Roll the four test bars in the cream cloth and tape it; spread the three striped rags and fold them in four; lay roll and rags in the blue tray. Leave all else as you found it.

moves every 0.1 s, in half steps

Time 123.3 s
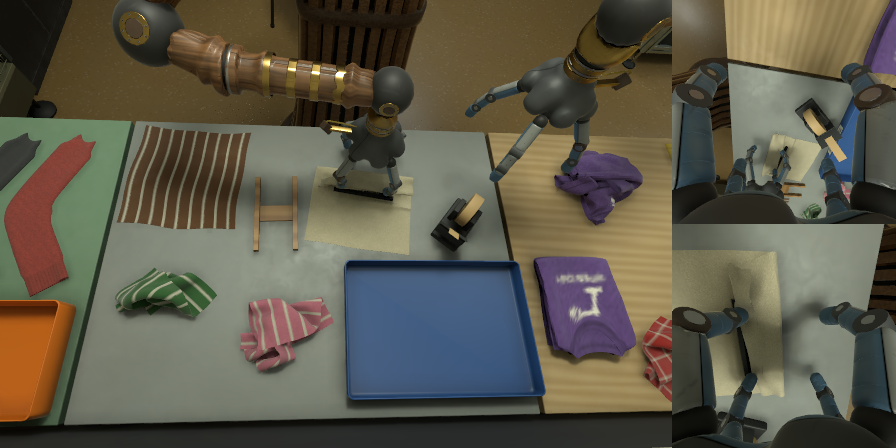C568 R534693367501600507579495561135t500422678i577500679m500577679r421500679e432615380 L607649361500600500582500443195t500610679i610500679m500390679r390500679e692577421

R499498502t500500501r501500500
hold
R499496502
R498490504
R498482504498500499500
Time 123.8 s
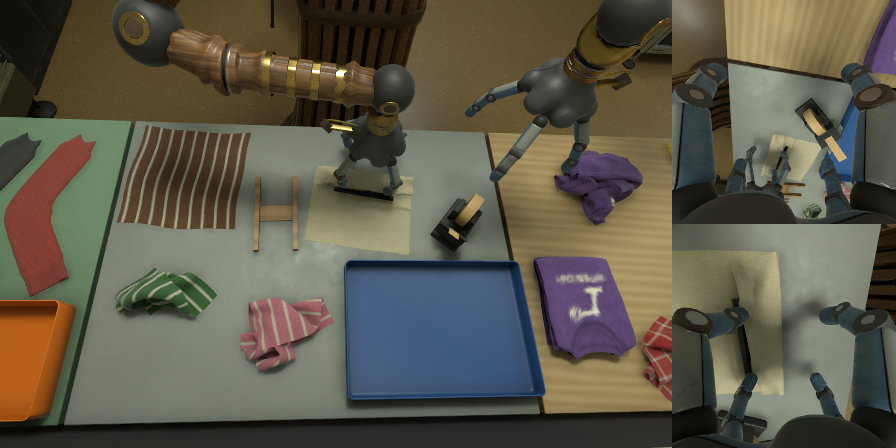C568 R535692367501600507579495561135t500422679i577500679m500577679r422500679e432615380 L607649361500600500582500443195t500610679i610500679m500390679r390500679e692577421

R499478502
R497478501
R497478503497500501500
R497478501497506501500
R498480495497520501500
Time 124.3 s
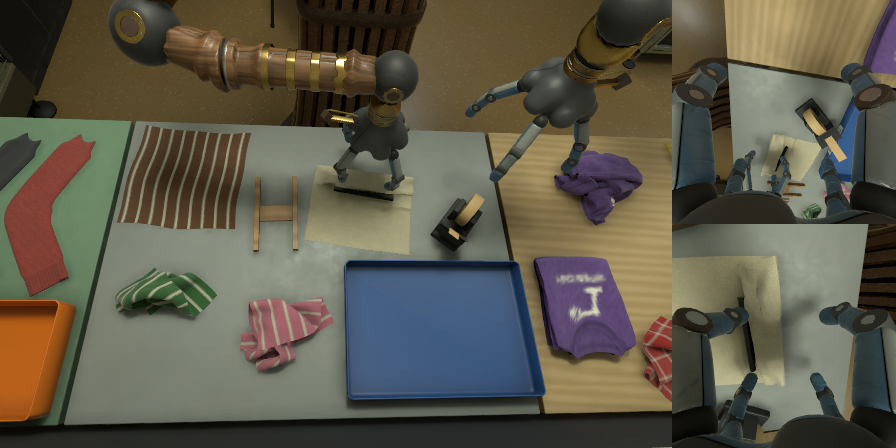C568 R534686366501600505581497558135t500422679i577500679m500577679r422500679e431613379 L607649361500600500582500443195t500610679i610500679m500390679r390500679e692577421

R498482490497528501500
R495482485496532500500
R495484481495530502500
R496484479495528502500
R498488480497522501500
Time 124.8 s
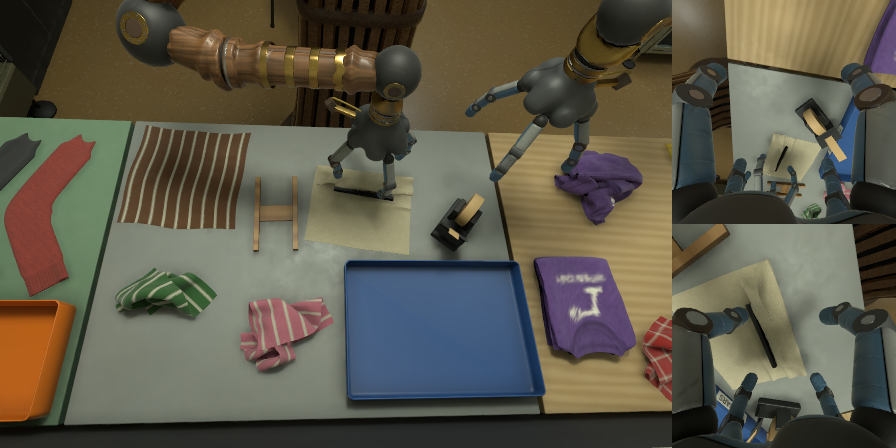C568 R534682361500600501594500533135t500422679i577500679m500577679r422500679e432616382 L607649361500600500582500443195t500610679i610500679m500390679r390500679e692577421

R496490483497518501500
R496492490497512501500
hold
hold
hold
Rt500498500i504500500m500502500r496500500
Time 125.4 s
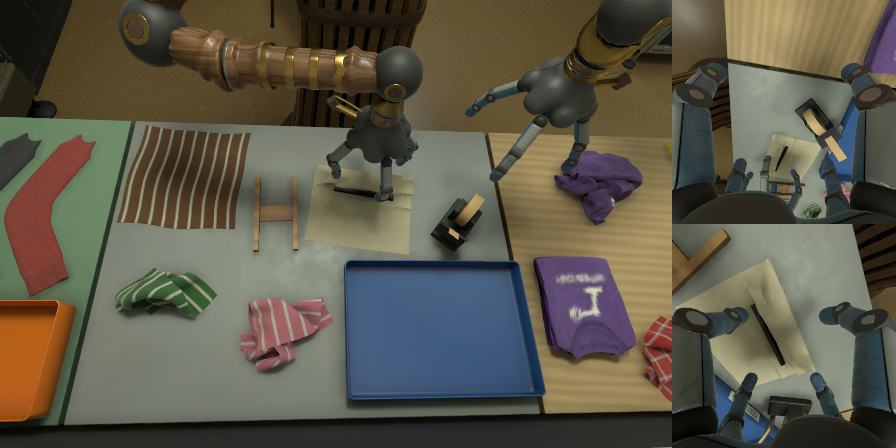C568 R533681359500600500596500526135t500422679i577500679m500577679r422500679e433617383 L607649361500600500582500443195t500610679i610500679m500390679r390500679e692577421

Rt500490502i516500500m500510502r479500500
Rt500482502i545500493m500521502r459500495
Rt500474500i552500487m500524500r451500487
Rt500480498i544500483m500522498r459500483
Rt500488498i527500484m500513498r474500485
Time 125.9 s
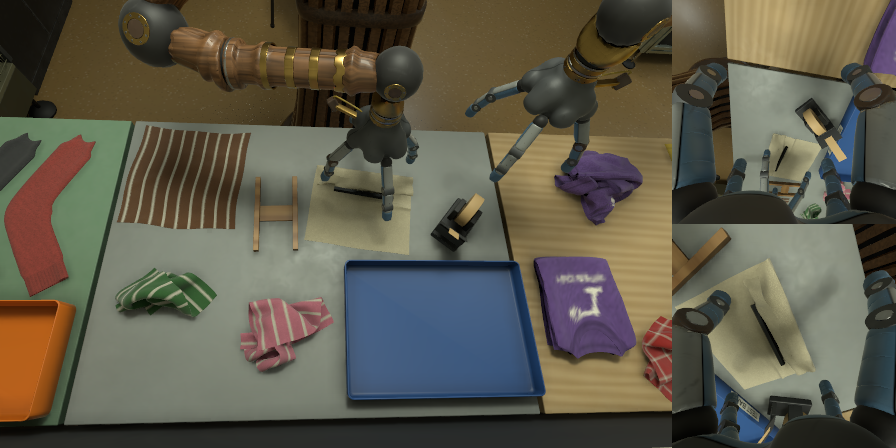C568 R533681359500600500596500527193t500393680i636500665m500607680r365500666e432617383 L607649361500600500582500443195t500610679i610500679m500390679r390500679e692577421

Rt500495499i514500489r485500488
hold
hold
Rt500509500m500494500
R499500502500502500500t500513500m500489500
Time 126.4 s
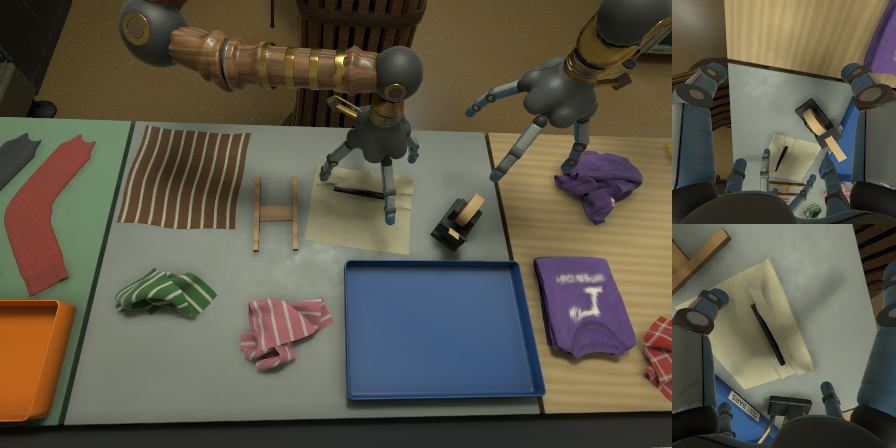C568 R534681359500600500596500526190t500396679i645500657m500606679r355500657e432617383 L607649361500600500582500443195t500610679i610500679m500390679r390500679e692577421

Rm500489500r499500500
R497500501500504500500t500508499m500489499
Rt500505500m500489500
R498500499501504498500t500505500m500489500
R500500500498506499500t500506500m500488500
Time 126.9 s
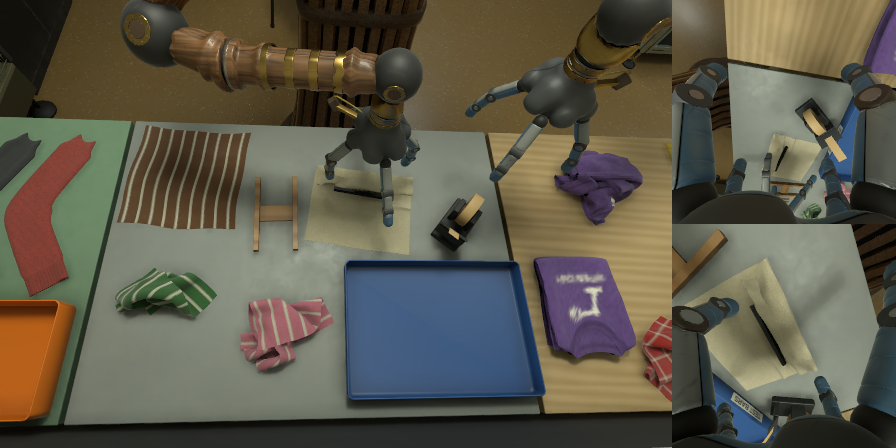C568 R534681358500600500597500523159t500408679i646500657m500587679r354500657e433618383 L607649361500600500582500443195t500610679i610500679m500390679r390500679e692577421

R499500502498506499500t500507500m500489500
R499500502500504500500t500507500m500489500
R497500501500504500500t500508500m500488500
R497502501500506500500t500508500m500488500
R497502501500506500500t500508500m500488500
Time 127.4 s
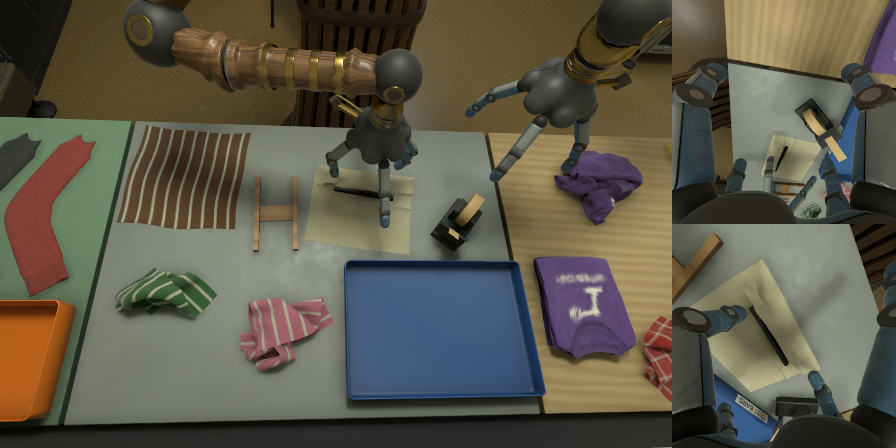C568 R534681358500600500598500518132t500419679i646500657m500571679r354500657e433619384 L607649361500600500582500443195t500610679i610500679m500390679r390500679e692577421

R499500502500506500500t500508500m500488500
R499500502500506500500t500508500m500488500
R500502500500506500500t500509500m500488500
R498502499500508500500t500511500m500488500
R497500501500508500500t500512500m500487500
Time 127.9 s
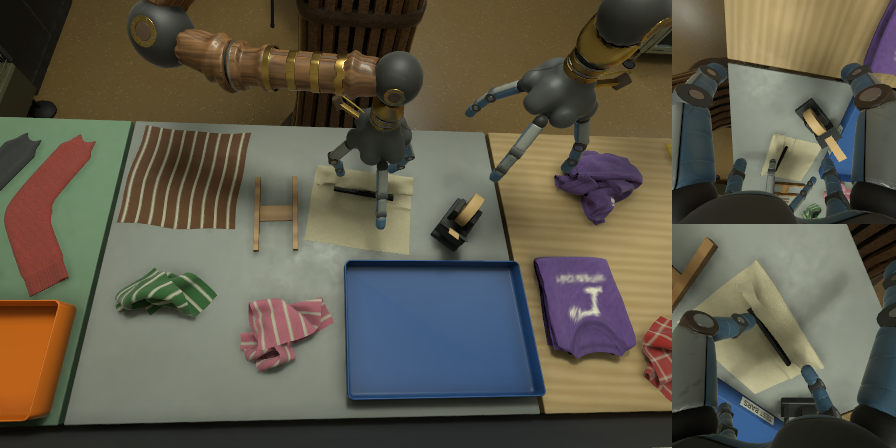C568 R534682358500600500599500511096t500436679i646500657m500551679r354500657e434620385 L607649361500600500582500443195t500610679i610500679m500390679r390500679e692577421

R497500501498506499500t500512500m500487500
R499502502498506499500t500512500m500487500
R499502502500508500500t500513500m500487500
R499502502500508500500t500513500m500488500
R498502499500506500500t500513500m500494500
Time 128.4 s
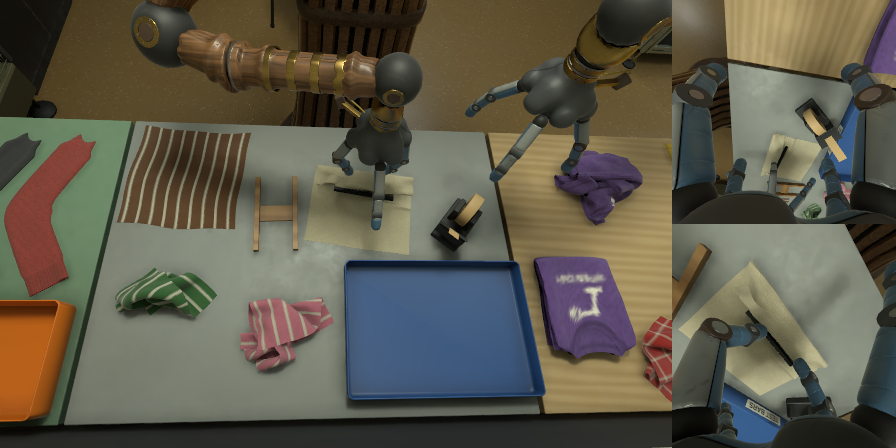C568 R534683358500600500600500505060t500454679i646500657m500534679r354500657e434621387 L607649361500600500582500443195t500610679i610500679m500390679r390500679e692577421

R498502499500506500500t500513500m500496500
R499500502500506500500t500512500
R499500502500506500500t500502499i499500501m500494498r502500501
R497502501498508499500t500502499i501500500m500499499r501500500
R497502501498508499500t500503500
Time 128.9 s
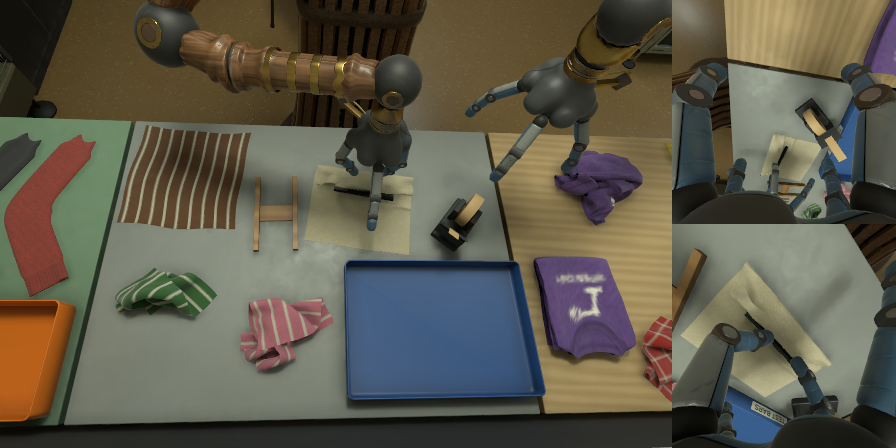C568 R534684357500600500600500498041t500467678i647500657m500528678r356500658e435623388 L607649361500600500582500443195t500610679i610500679m500390679r390500679e692577421

R499500502500506500500r498500499
R497502501i499500501r499500500
R497502501500502500500
R497502501r501500501
R499502502500502500500
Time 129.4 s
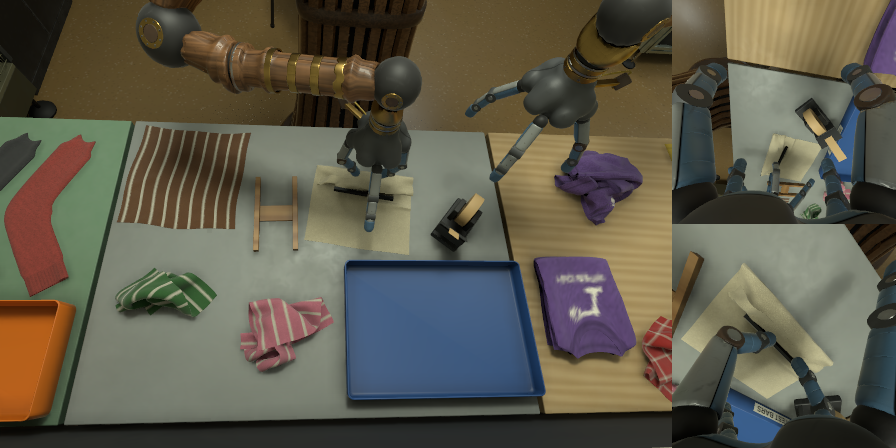C568 R534684357500600500600500495039t500471679i646500657m500530679r354500658e435623389 L607649361500600500582500443195t500610679i610500679m500390679r390500679e692577421

R498504504
R497504503500502500500
R497504501
R497504501498502499500
R497504501498502499500
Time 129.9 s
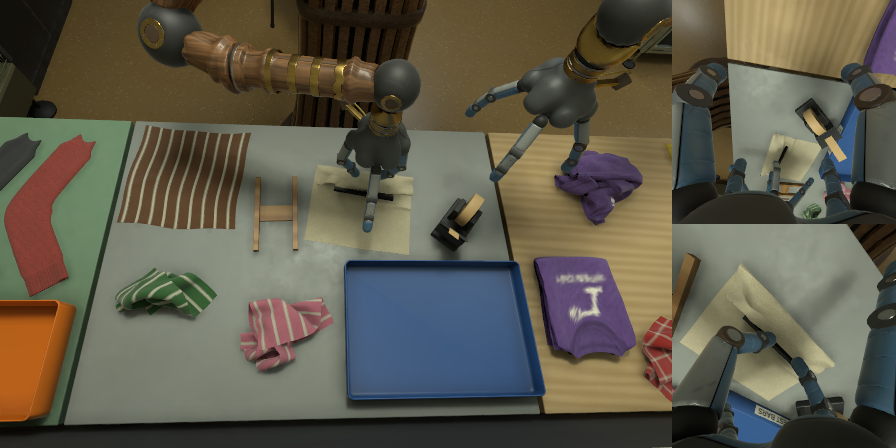C568 R534686357500600500600500493039t500471679i646500657m500530679r354500658e435624390 L607649361500600500582500443195t500610679i610500679m500390679r390500679e692577421

R497504501500502500500
R499506502500504500500
R499506502
R499504502
R497504501501502498500
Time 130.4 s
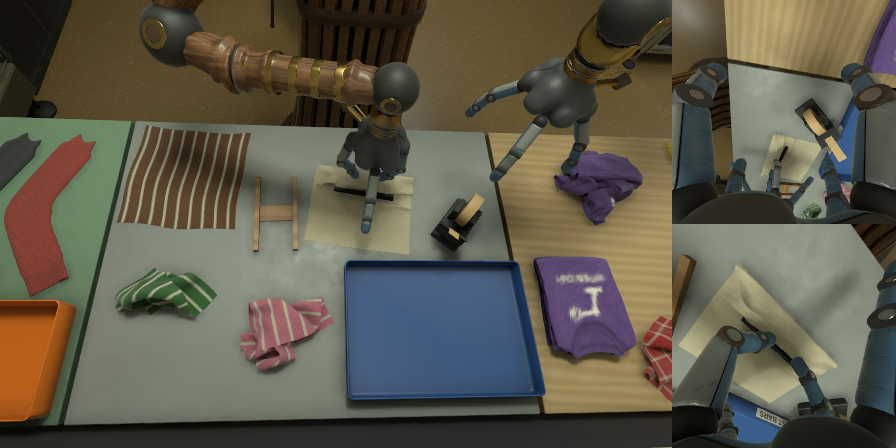C568 R534687357500600500600500491039t500471679i646500657m500530679r354500658e436625391 L607649361500600500582500443195t500610679i610500679m500390679r390500679e692577421

R497504501
R497504501500502500500
R498504504
R498506504500502500500
R499504502
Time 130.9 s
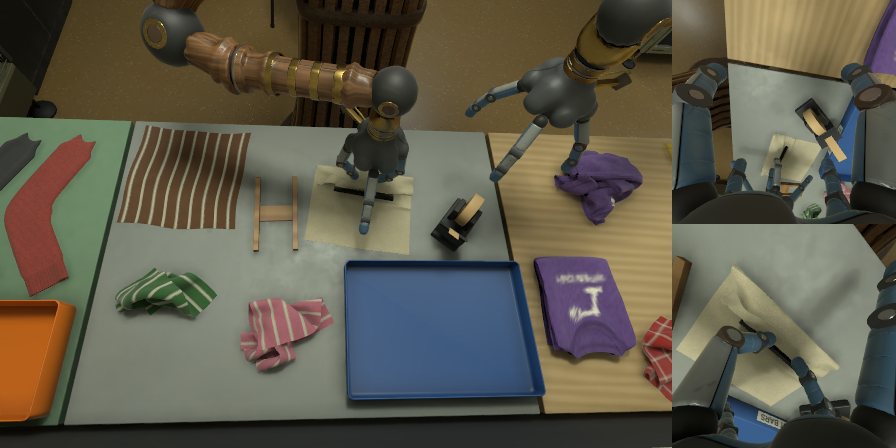C568 R534689357500600500599500489039t500471679i646500657m500530679r354500658e436625392 L607649361500600500582500443195t500610679i610500679m500390679r390500679e692577421

R499504502500502500500
R497504501
R497504501
R497502501498502499500
hold
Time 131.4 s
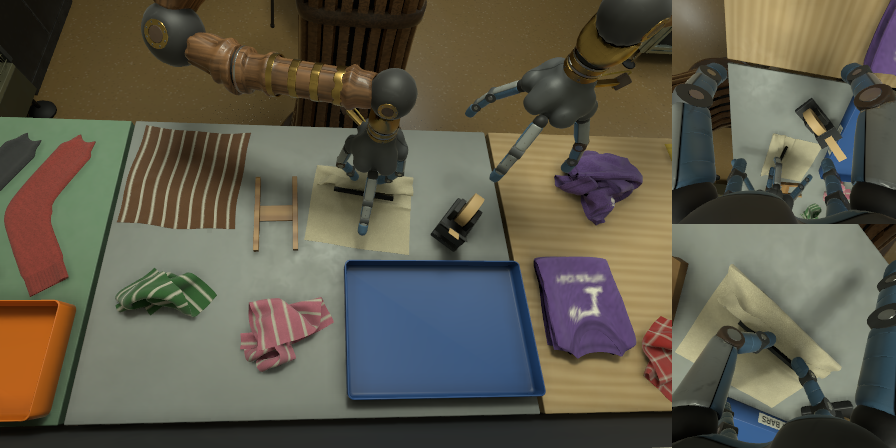C568 R534690357500600500599500488039t500471679i646500657m500530679r354500658e436626392 L607649361500600500582500443195t500610679i610500679m500390679r390500679e692577421

R498502504
hold
hold
hold
R497502501
R497506501
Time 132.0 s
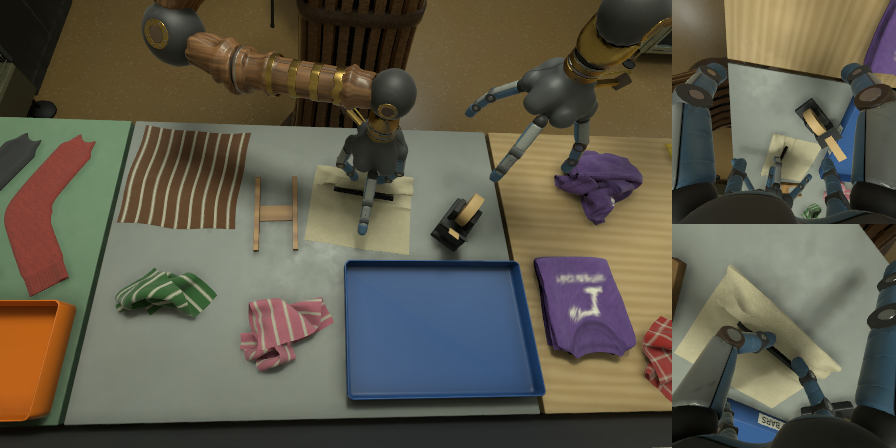C568 R534691357500600500599500488039t500471679i646500657m500530679r354500658e436626393 L607649361500600500582500443195t500610679i610500679m500390679r390500679e692577421

R497510501
R499512502
R499510502
R499508502
R497504501
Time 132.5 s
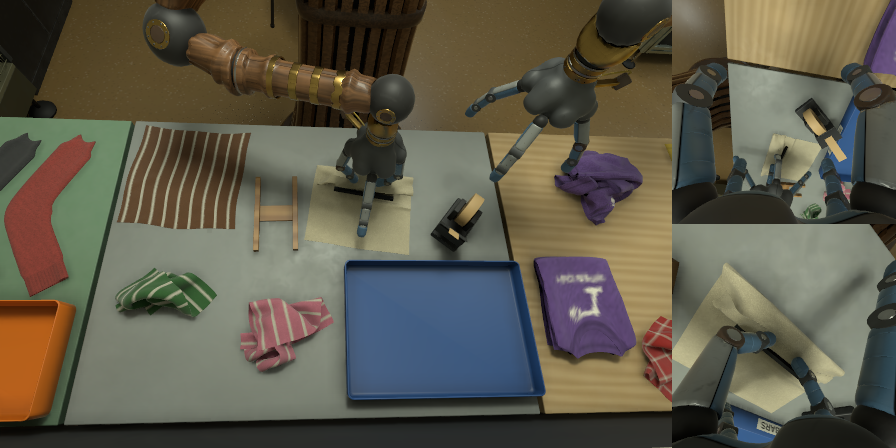C568 R534693357500600500599500488039t500471679i646500657m500530679r354500658e436627393 L607649361500600500582500443195t500610679i610500679m500390679r390500679e692577421

hold
Rt500499500
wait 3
R499502502
hold
hold
Rt500502501m500498501
Rt500504501m500496501
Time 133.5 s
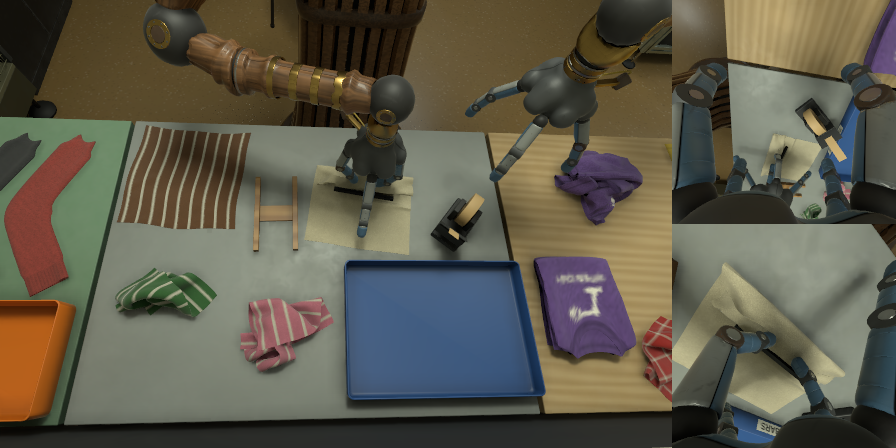C568 R534694357500600500599500488038t500471679i646500657m500529678r354500658e436627393 L607649361500600500582500443195t500610679i610500679m500390679r390500679e692577421

Rt500504500
R497502503t500505500m500495500
Rt500505500m500495500
Rt500504500m500495500
Rt500505500m500495500
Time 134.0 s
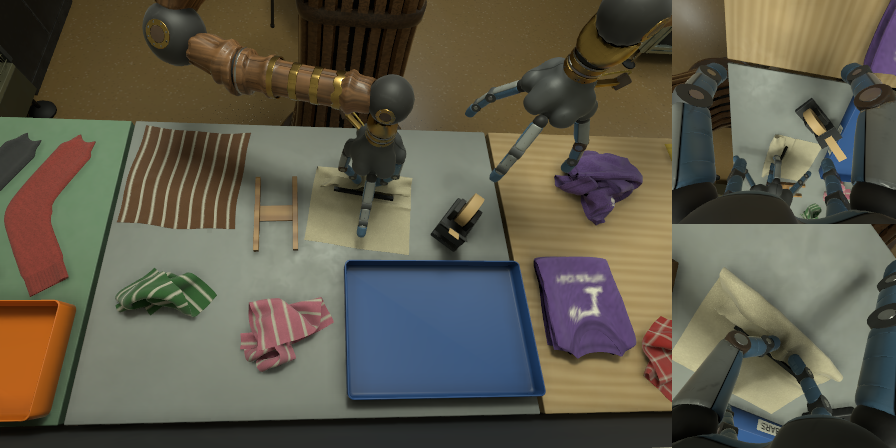C568 R534694357500600500599500488022t500479679i646500657m500521679r354500658e436627393 L607649361500600500582500443195t500610679i610500679m500390679r390500679e692577421

Rt500504500m500495500
Rt500504500m500495500
Rt500504500m500495500
Rt500504500m500495500
Rt500504500m500495500
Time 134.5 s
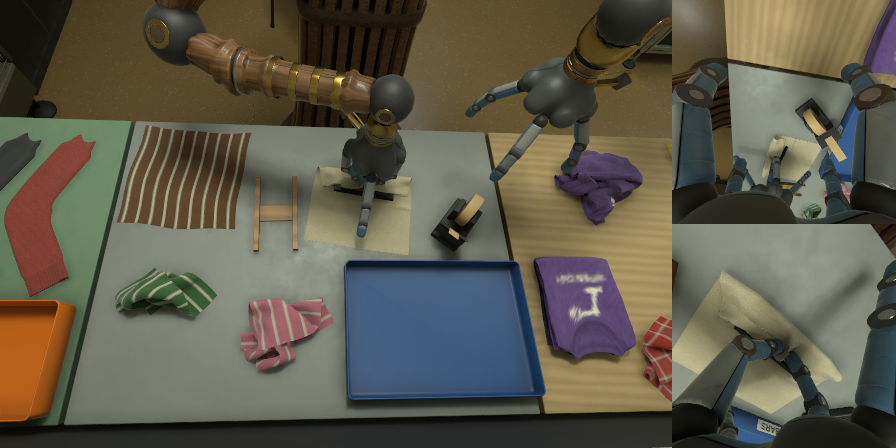C568 R534694357500600500599500488008t500486679i646500657m501514679r354500658e436627393 L607649361500600500582500443195t500610679i610500679m500390679r390500679e692577421

Rt500504500m499495500
Rt500504500m499495500
Rt500504500m499495500
Rt500505500m500494502
Rt500504498m500495497
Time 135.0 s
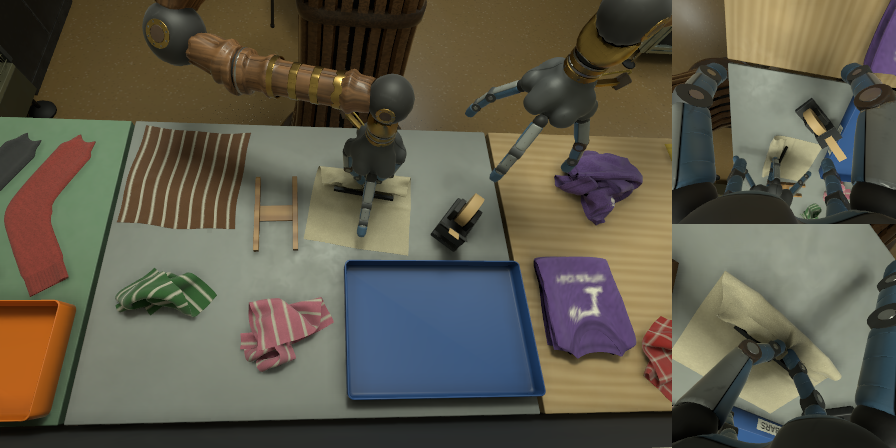C568 R534693357500600500599500488000t500489681i646500657m500509681r354500658e436627393 L607649361500600500582500443195t500610679i610500679m500390679r390500679e692577421

Rt500511494i497500503m500487491r503500503
Rt500517491i493500506m499480487r507500506
Rt500517491i491500508m499477487r508500507
Ri492500506r508500506
Ri492500506r508500506
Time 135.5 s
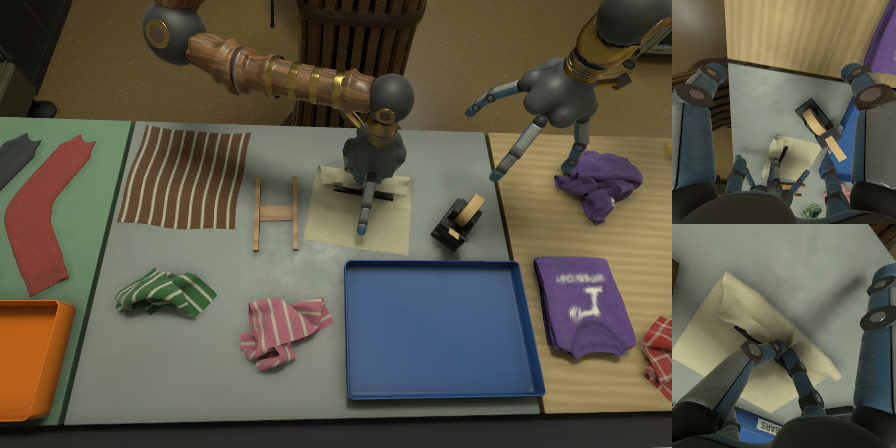C568 R534693357500600500599500488000t500490681i637500665m501509681r362500665e436627393 L607649361500600500582500443195t500610679i610500679m500390679r390500679e692577421

Ri493500505r508500506
Rr508500505
hold
R497504501i501500499
R497500501r506500503
